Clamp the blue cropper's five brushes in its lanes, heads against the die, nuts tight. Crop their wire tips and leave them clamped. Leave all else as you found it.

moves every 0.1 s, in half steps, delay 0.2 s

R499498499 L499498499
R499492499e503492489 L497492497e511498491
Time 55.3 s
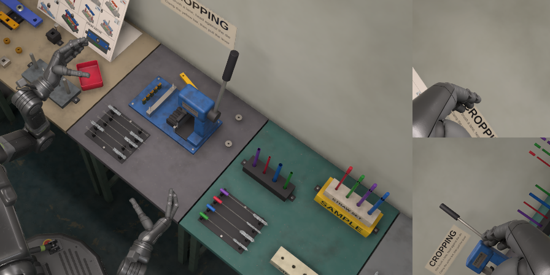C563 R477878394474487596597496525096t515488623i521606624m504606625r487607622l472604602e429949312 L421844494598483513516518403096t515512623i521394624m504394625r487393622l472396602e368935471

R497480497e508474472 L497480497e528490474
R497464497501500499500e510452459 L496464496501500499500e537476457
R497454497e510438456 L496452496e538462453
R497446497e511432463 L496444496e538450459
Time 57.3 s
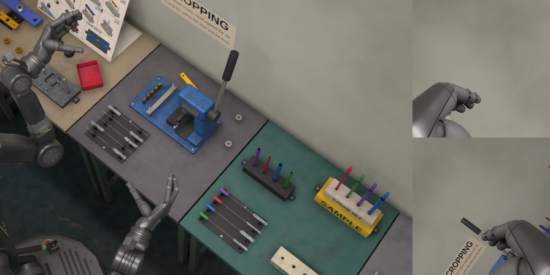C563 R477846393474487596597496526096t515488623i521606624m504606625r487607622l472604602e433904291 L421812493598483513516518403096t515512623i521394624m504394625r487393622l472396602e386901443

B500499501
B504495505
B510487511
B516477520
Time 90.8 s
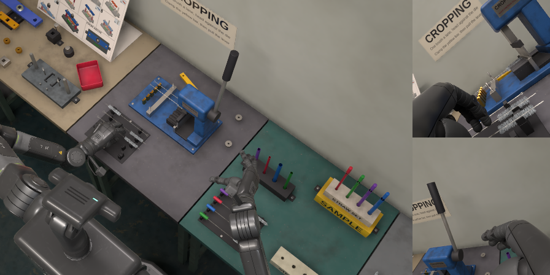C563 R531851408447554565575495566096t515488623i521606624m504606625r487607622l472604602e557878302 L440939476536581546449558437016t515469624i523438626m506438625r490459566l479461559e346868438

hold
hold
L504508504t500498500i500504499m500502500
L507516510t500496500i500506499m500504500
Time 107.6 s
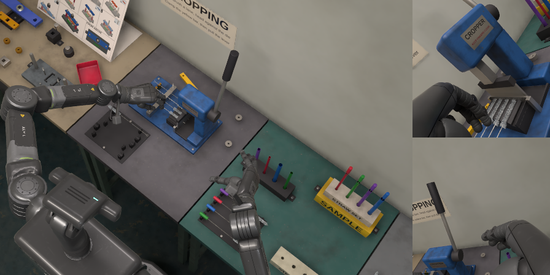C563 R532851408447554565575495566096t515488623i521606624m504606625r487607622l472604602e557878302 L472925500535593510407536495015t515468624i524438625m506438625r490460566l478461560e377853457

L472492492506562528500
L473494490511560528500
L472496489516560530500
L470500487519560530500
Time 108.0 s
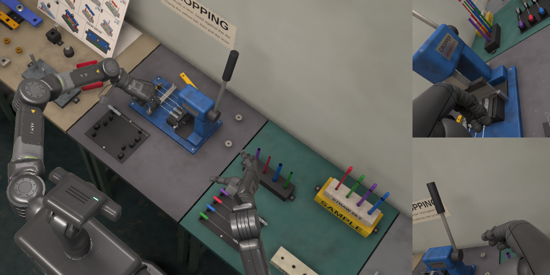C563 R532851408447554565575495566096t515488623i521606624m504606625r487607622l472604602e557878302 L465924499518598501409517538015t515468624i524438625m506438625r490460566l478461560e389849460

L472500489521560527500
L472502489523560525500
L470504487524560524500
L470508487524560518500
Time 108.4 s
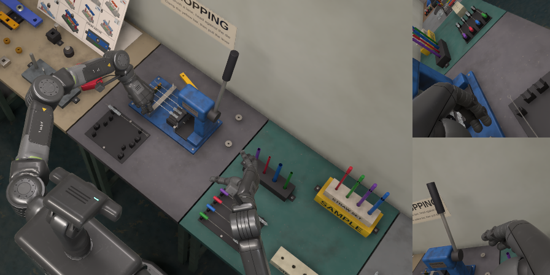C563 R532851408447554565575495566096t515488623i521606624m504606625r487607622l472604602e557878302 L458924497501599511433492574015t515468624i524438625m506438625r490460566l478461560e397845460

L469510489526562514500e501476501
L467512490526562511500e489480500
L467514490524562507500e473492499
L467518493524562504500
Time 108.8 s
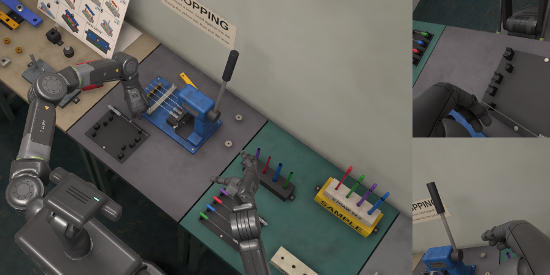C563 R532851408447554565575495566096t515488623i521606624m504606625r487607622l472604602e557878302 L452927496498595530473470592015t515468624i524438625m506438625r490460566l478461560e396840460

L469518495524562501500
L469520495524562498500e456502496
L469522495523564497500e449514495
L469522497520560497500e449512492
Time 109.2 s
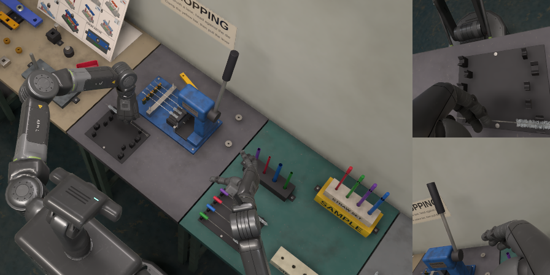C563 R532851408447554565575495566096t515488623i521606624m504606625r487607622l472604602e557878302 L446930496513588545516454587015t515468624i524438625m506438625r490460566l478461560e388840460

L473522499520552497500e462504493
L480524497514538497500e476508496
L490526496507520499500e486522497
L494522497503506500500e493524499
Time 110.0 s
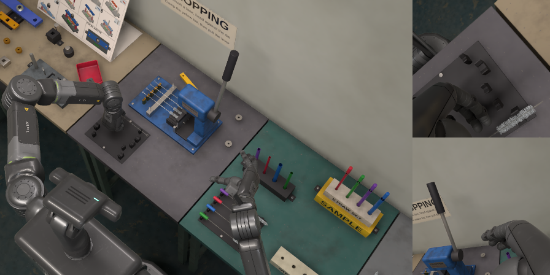C563 R532851408447554565575495566096t515488623i521606624m504606625r487607622l472604602e557878302 L440939495538580547550440562015t515468624i524438625m506438625r490460566l478461560e378845458

L503502500t500495500i500504500m500505500
L504510504
L506514506t500495500i500505500m500505500
L504508504t500496500i500505500m500505500
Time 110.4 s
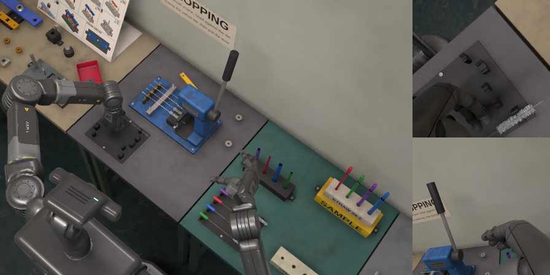C563 R532851408447554565575495566096t515488623i521606624m504606625r487607622l472604602e557878302 L440940496538580547550440562011t515466624i524440625m506441626r490460566l478461560e380846459

L501502501t500496500i500505500m500505500
Lt500496500i500505500m500505500
Lt500499500i500502500m500501500
Lt500497499m500501499r500500499l501500499
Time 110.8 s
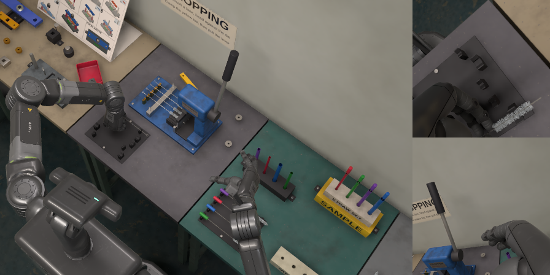C563 R532851408447554565575495566096t515488623i521606624m504606625r487607622l472604602e557878302 L441942497538580547550440562000t515462625i524446625m506447626r490460566l478461560e381847459

Li499500499r500500498l501500498
L500492500t500495499i499502500m500503499
L501480499i500502499r500500498l500500498
L500462497500498500500
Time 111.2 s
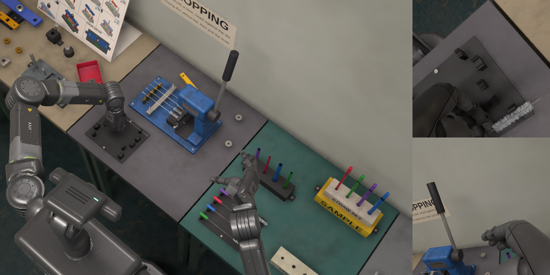C563 R532851408447554565575495566096t515488623i521606624m504606625r487607622l472604602e557878302 L441942497538580547550440562000t515461625i524447625m506447626r490460564l479461558e381846459

L500448497499496501500
L501448499493486501500
L507456499489470500500
L511468500484454502500
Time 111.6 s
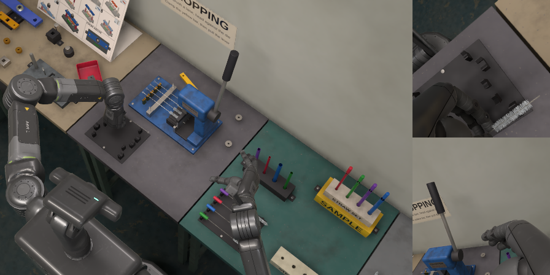C563 R532851408447554565575495566096t515488623i521606624m504606625r487607622l472604602e557878302 L441934497536580547549441564000t515461625i524447625m506447626r490460563l479461557e379843459

L514476500480444503500
L514482500477438503500
L514482500477438503500
L514482500476438502500
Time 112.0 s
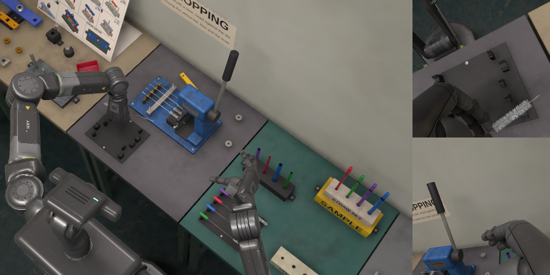C563 R532851408447554565575495566096t515488623i521606624m504606625r487607622l472604602e557878302 L443928497519587546524451584000t515461625i524447625m506447626r490460563l479461557e384843460

L514484500476438499500e525504503
L514486503475438494500e523504503
L516486507474438492500e516512501
L517490506476440487500
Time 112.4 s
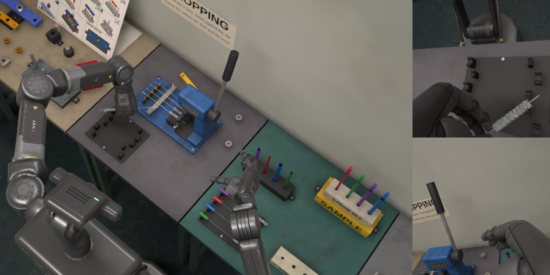C563 R532851408447554565575495566096t515488623i521606624m504606625r487607622l472604602e557878302 L445925497499594534483467593000t515461625i524447625m506447626r490460563l479461557e390844460

L517492506477440483500
L517490508479442482500
L520492508477442478500
L521494507480442475500
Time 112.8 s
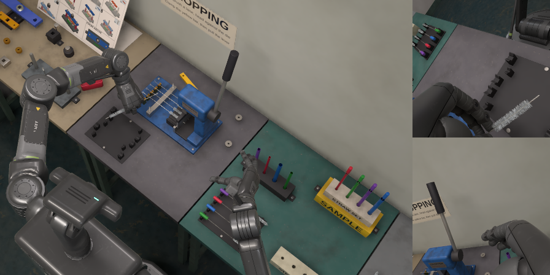C563 R532851408447554565575495566096t515488623i521606624m504606625r487607622l472604602e557878302 L449924498498599515441487580000t515461625i524447625m506447626r490460563l479461557e389847460

L518496507481442473500
L520498506483442472500
L523498506486440472500
L524498504490440470500
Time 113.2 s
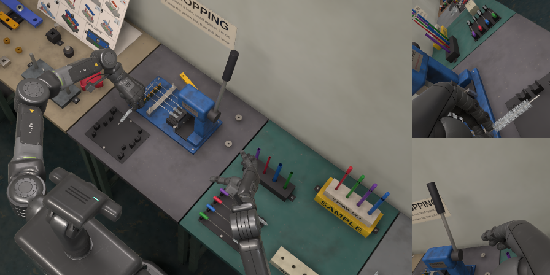C563 R532851408447554565575495566096t515488623i521606624m504606625r487607622l472604602e557878302 L454923499512599501413510548000t515461625i524447625m506447626r490460563l479461557e380852458

L524500504494440472500
L525504503496438473500
L528504503500438475500
L530506501504438476500
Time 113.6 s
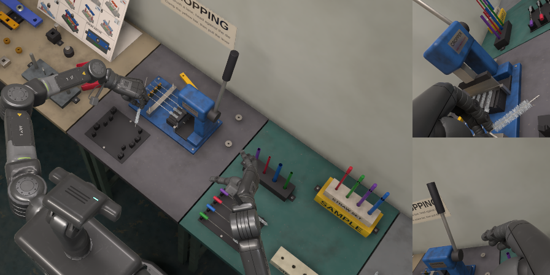C563 R532851408447554565575495566096t515488623i521606624m504606625r487607622l472604602e557878302 L460923501531595503405531506000t515461625i524447625m506447626r490460563l479461557e369855455

L530506501508438477500
L531506500510436479500
L533508501508436480500
L533518501508440480500
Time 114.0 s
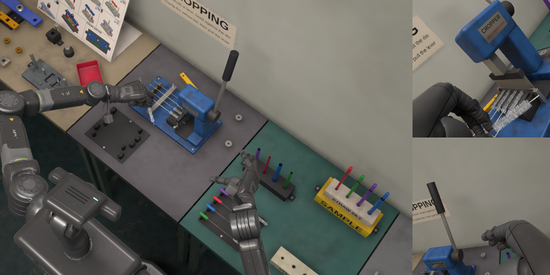C563 R532851408447554565575495566096t515488623i521606624m504606625r487607622l472604602e557878302 L466925502541588522419547466000t515461625i524447625m506447626r490460563l479461557e364862451

L530536501510448484500
L524544498507462490500
L517536497506478494500
L507524499503490497500
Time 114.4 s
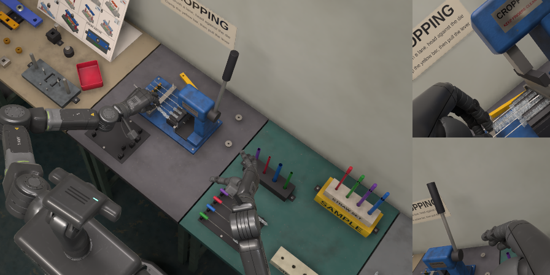C563 R532851408447554565575495566096t515488623i521606624m504606625r487607622l472604602e557878302 L473930503539582543444558440000t515461625i524447625m506447626r490460563l479461557e371877448

hold
L500500500
hold
hold
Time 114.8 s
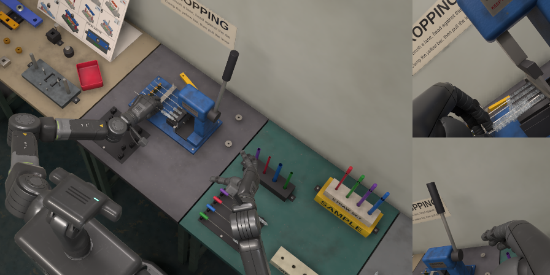C563 R532851408447554565575495566096t515488623i521606624m504606625r487607622l472604602e557878302 L474934503537580546450559437000t515461625i524447625m506447626r490460563l479461557e373881447

L501502499504500504500
L503508497507500510500
L503512497
L501514499
L499512499
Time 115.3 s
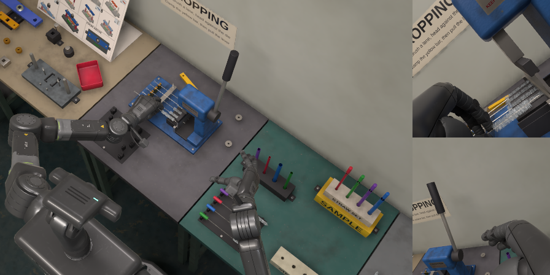C563 R532851408447554565575495566096t515488623i521606624m504606625r487607622l472604602e557878302 L474936503534580549447559439000t515461625i524447625m506447626r490460563l479461557e375882447

L501506496
L506500494e504498504
L510498490e509498506
L515498487
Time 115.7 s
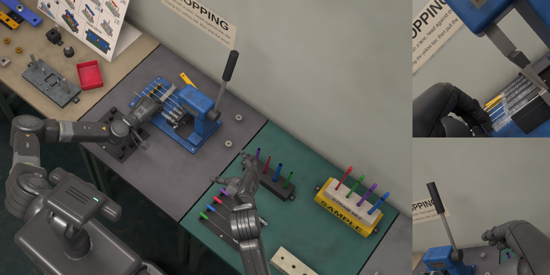C563 R532851408447554565575495566096t515488623i521606624m504606625r487607622l472604602e557878302 L475938503534580549447559439000t515461625i524447625m506447626r490460563l479461557e375882447

L517498486
L515498487
L511496489
hold
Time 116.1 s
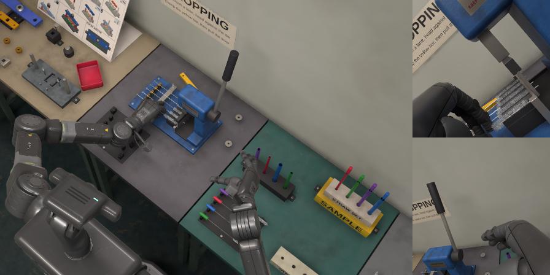C563 R532851408447554565575495566096t515488623i521606624m504606625r487607622l472604602e557878302 L478938501534580549447559439000t515461625i524447625m506447626r490460563l479461557e377883447

L501498499
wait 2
Lt501496499i499501500
Lt500499500i500501500m500501500
Lt500501500i500499500m500499500
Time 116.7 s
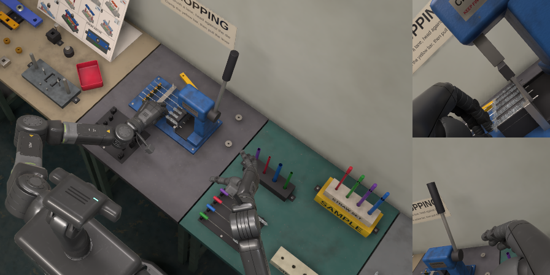C563 R532851408447554565575495566096t515488623i521606624m504606625r487607622l472604602e557878302 L479938500534580549447559439000t515461625i524447625m506448626r490460563l479461557e378883447

Lt500501500m500498500
Lt500502500i500497500m500498500
Lt500502500i500497500m500497500
Lt500505500i500494500m500493500
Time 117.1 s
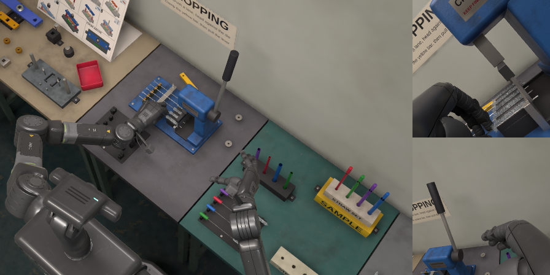C563 R532851408447554565575495566096t515488623i521606624m504606625r487607622l472604602e557878302 L479938500534580549447559439002t515463625i524446625m506446626r490460563l479461557e378883447

Lt500509499i500489500m500489499r500500502l500500502
Lt501513499i500485500m500486499
Li500490500r500500502
Lt500506500l500500501
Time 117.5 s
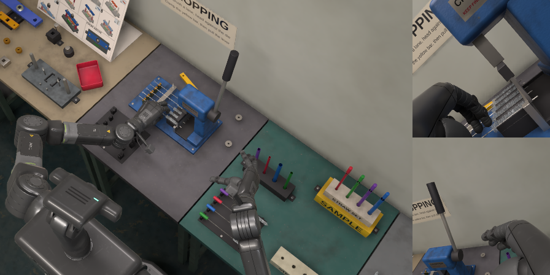C563 R532851408447554565575495566096t515488623i521606624m504606625r487607622l472604602e557878302 L479938500534580549447559439022t515472625i524434625m506435625r490460564l479461558e378883447

Lr500500501
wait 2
L499496499
L497492494
L496486493
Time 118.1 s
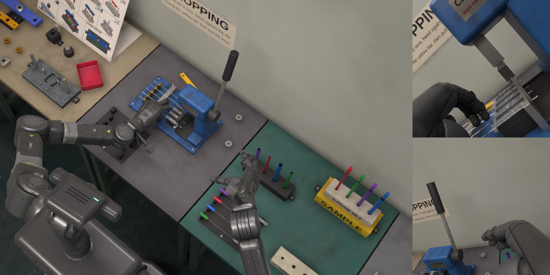C563 R532851408447554565575495566096t515488623i521606624m504606625r487607622l472604602e557878302 L479938500534580549447559439033t515478625i524430625m506429625r490460566l478461559e378883447

L497478494
L499470499
L496456504497500503500
L487442510492498506500
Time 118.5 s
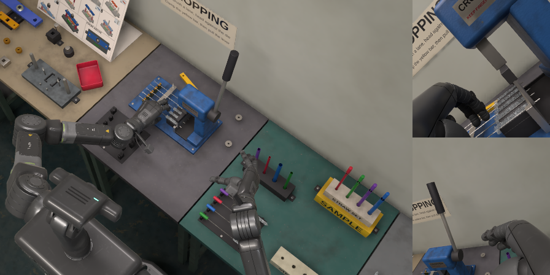C563 R532851408447554565575495566096t515488623i521606624m504606625r487607622l472604602e557878302 L478935499534580549447559439033t515478625i524430625m506429625r490460566l478461559e376882448

L472424517485496513500e475428526
L455418520476496519500e469410526
L448418522472494520500e469410520
L451430519472494520500e476424513
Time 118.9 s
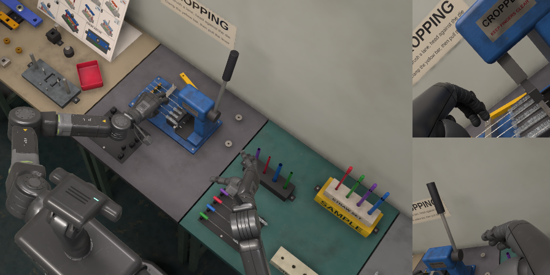C563 R532851408447554565575495566096t515488623i521606624m504606625r487607622l472604602e557878302 L474922502527586543445551434033t515478625i524430625m506429625r490460566l478461559e371868452

L462448513479496516500
L476466507486498511500
L489484500
L497492500
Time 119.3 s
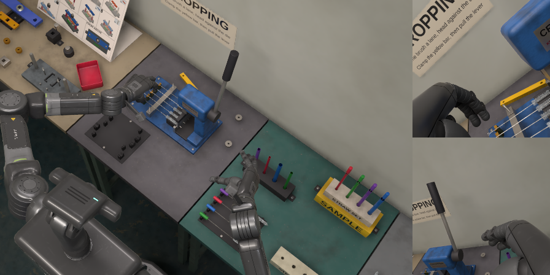C563 R532851408447554565575495566096t515488623i521606624m504606625r487607622l472604602e557878302 L465910505515595529442532425033t515478625i524430625m506429625r490460566l478461559e368857454

hold
hold
B501501499
L499498499 B505507490
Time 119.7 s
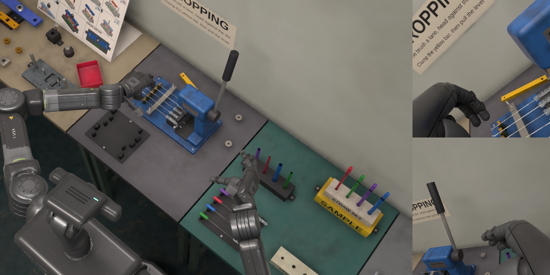C563 R532851408447554565575495566096t515488623i521606624m504606625r487607622l472604602e557878302 L464909505513595527442529424033t515478625i524430625m506429625r490460566l478461559e367856454

B514518475
L499502504499500499500 B525530457
B533539446
B536543441
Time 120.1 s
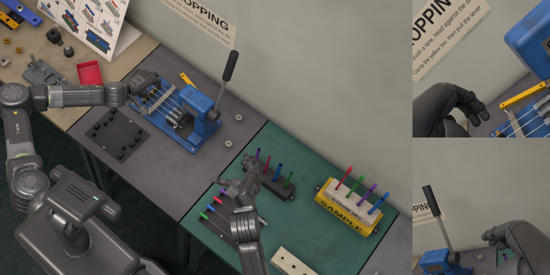C563 R534851407451554569579494561096t515488623i521606624m504606625r487607622l472604602e552878303 L473907510515595527437530429033t515478625i524430625m506429625r490460566l478461559e373856467

B534541443
B529534452
B521524465
B510511483
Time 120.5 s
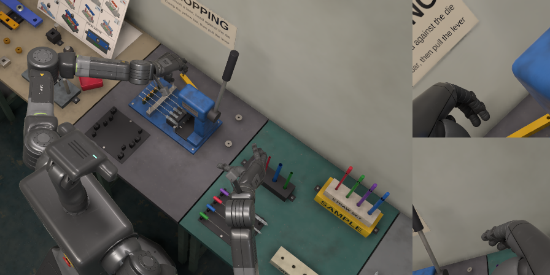C563 R540851417463555575588495547096t515488623i521606624m504606625r487607622l472604602e541878307 L497910527520596522426529439033t515478625i524430625m506429625r490460566l478461559e392856498

L499490487
hold
hold
hold
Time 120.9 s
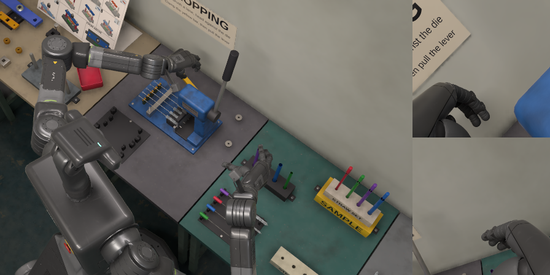C563 R542851415465554577590495544096t515488623i521606624m504606625r487607622l472604602e539878306 L502908526520595522424530442033t515478625i524430625m506429625r490460566l478461559e395856503

hold
hold
hold
hold
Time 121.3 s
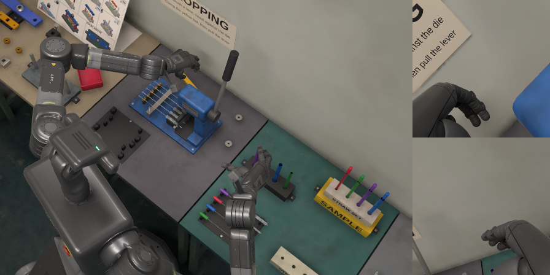C563 R542851416465554576589495544096t515488623i521606624m504606625r487607622l472604602e539878307 L502909528520595522424529442033t515478625i524430625m506429625r490460566l478461559e395856503

L501506504493500501500
L507522516486500503500
L514548528475500509500
L519570535463502514500
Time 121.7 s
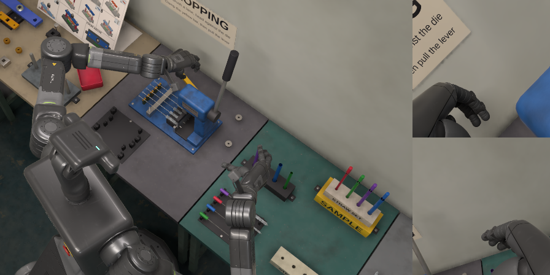C563 R542851416465554576589495544096t515488623i521606624m504606625r487607622l472604602e539878307 L503911529519597517424526440033t515478625i524430625m506429625r490460566l478461559e397856503

L517586534462504519500
L514588525468506516500
L509580514477504511500
L504566507487502507500
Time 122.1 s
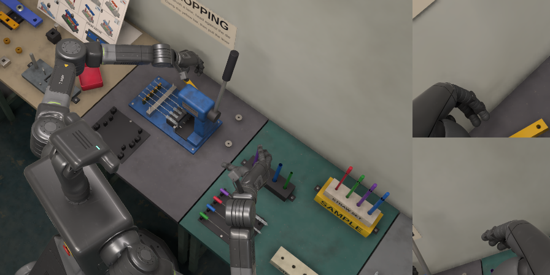C563 R542851416465554576590495544096t515488623i521606624m504606625r487607622l472604602e539878307 L506929535507599492421501439033t515478625i524430625m506429625r490460566l478461559e410860502

L500548503
L497532500
L499518499500500500500
hold
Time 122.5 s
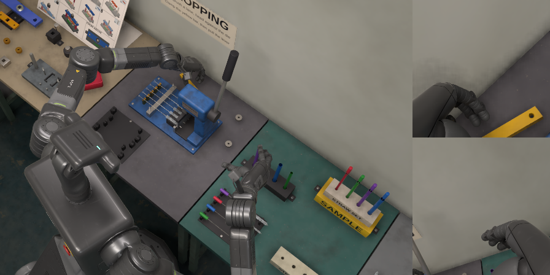C563 R542851416465554576589495544096t515488623i521606624m504606625r487607622l472604602e539878307 L507940536504599486420494440033t515478625i524430625m506429625r490460566l478461559e416865500

hold
hold
L499508499t500496500i500502500m500502500
L497518500t500494500i500504500m500504500
L499518499t500494500i500504500m500504500
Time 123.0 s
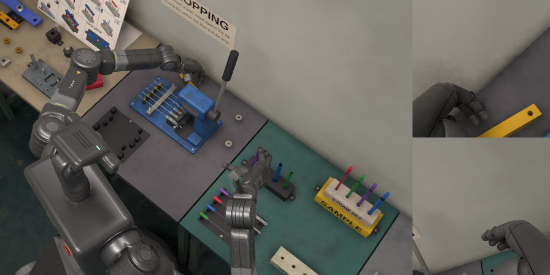C563 R542851416465554576589495544096t515488623i521606624m504606625r487607622l472604602e539878307 L507941536504599486420494440033t515478625i524430625m506429625r490460566l478461559e417866500

L499508499t500495500i500504500m500504500
R499498499 Lt500495500i500504500m500504500
L499498499t500496500i500504500m500504500
Lt500495500i500505500m500504500
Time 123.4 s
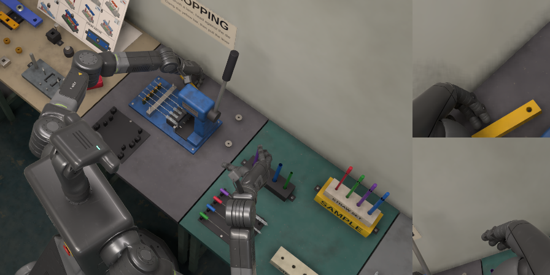C563 R542851416465554576589495544096t515488623i521606624m504606625r487607622l472604602e539878307 L507945536504599486420494440021t515471625i524435625m506434625r490460566l478461559e418868499

Lt500495500i500505500m500504500
Lt500498499i499500500m500501500
Lt501490496i499503498m500503498r500500499l501500499
Lt502481493i498508497m499507496r500500497l501500497
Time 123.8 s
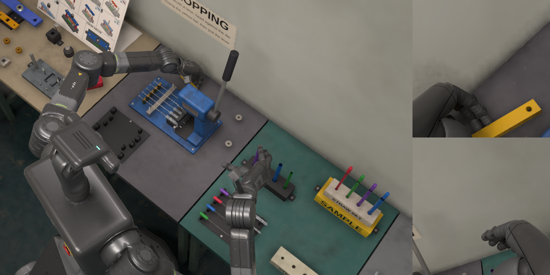C563 R542851416465554576589495544096t515488623i521606624m504606625r487607622l472604602e539878307 L507944536504599486420494440015t515468625i525438626m506438626r490460566l478461559e418868499

Lt502477491i498511496m499510495
L499490499r500500497l501500497e501490504
L499480499t502479492r500500497l501500498
L494464497500510500500l500500498
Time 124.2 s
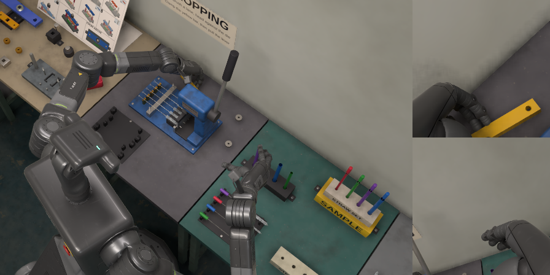C563 R542851416465554576589495544096t515488623i521606624m504606625r487607622l472604602e539878307 L507945536503599486420494440013t515465624i523438625m506438625r490460563l479461557e418867500

L483452492501524501500r500500497l500500498
L473442487500540500500
L462440482500554500500r500499497l500499498
L456442479499562501500
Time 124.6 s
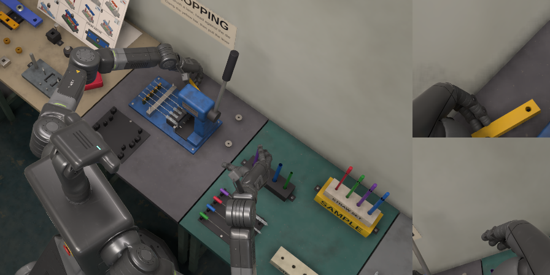C563 R542851416465554576589495544096t515488623i521606624m504606625r487607622l472604602e539878307 L504937535501599486414494449012t515465624i523438625m506438624r491460560l479461554e413863501

L452448475499566501500m500504499r499499498l500499498
L452458469499568501500t502493497r499499499l500499499
L459476468497556500500t499509505i501498502m501498504r500501509l500501508
L477490480497528500500t499508505m501499504r500501509
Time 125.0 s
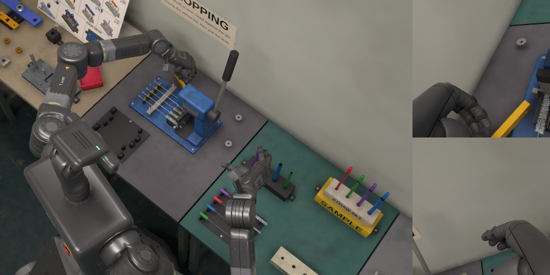C563 R542851416465554576589495544096t515488623i521606624m504606625r487607622l472604602e539878307 L495926531495599487401493492000t516452619i523444623m506445622r490459557l479460552e406861502

L491498492500508500500t499505504i501500502m501500503
Lt500498501i500503501m500504500
Li500504500m500505499
L499498499500498500500t500506500i500498500m500496500
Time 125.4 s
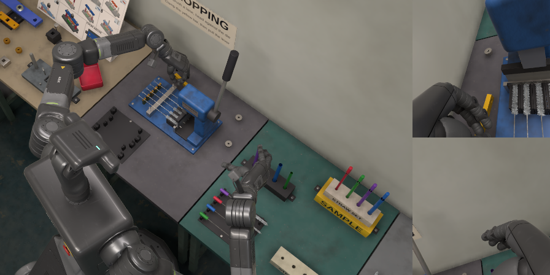C563 R542851416465554576589495544096t515488623i521606624m504606625r487607622l472604602e539878307 L491924528492599488401494511001t515459624i524443625m507445626r490460566l479461560e404861502

L503498500500492500500t500510500i500494500m500492500
L506500503499482499500
L511506506499466496500
L516510510499452496500
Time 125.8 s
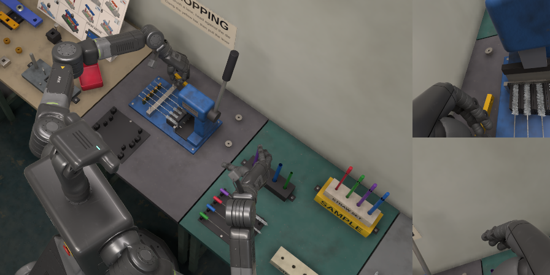C563 R542851416465554576589495544096t515488623i521606624m504606625r487607622l472604602e539878307 L491924528493599487400494507008t515465624i524441626m507441625r490460566l478461560e404861502

L518512513499442496500
L521510513497438494500
L521510513497436494500
L520516511497440494500
